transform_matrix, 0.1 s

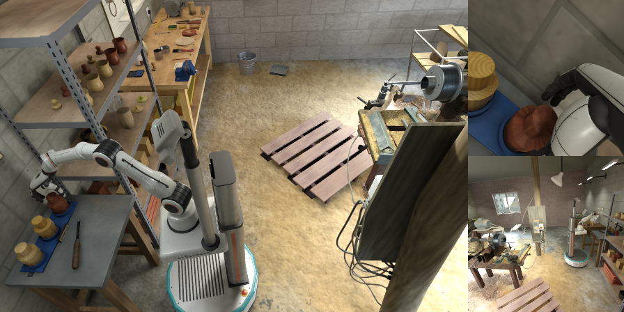R 779 -285 138, -4 1 -100, 100 -8 -4, 100, tips 21 6 177, 34 127 179, 9 127 178, -14 57 94, -31 56 84. Base. Camera -124 817 1387, -8 -69 -72, -98 17 -5
matrix: 0.085 0.996 -0.035 0.779 0.996 -0.085 0.006 -0.285 0.003 -0.035 -0.999 0.138; gripper: 0.100; thumb: 0.021 0.006 0.177; index: 0.034 0.127 0.179; middle: 0.009 0.127 0.178; ring: -0.014 0.057 0.094; little: -0.031 0.056 0.084
base: 0.000 0.000 0.000

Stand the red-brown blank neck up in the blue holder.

matrix: 0.085 0.996 -0.036 0.777 0.996 -0.085 0.006 -0.286 0.003 -0.036 -0.999 0.166; gripper: 0.101; thumb: 0.021 0.005 0.177; ring: -0.014 0.058 0.093; little: -0.030 0.056 0.085
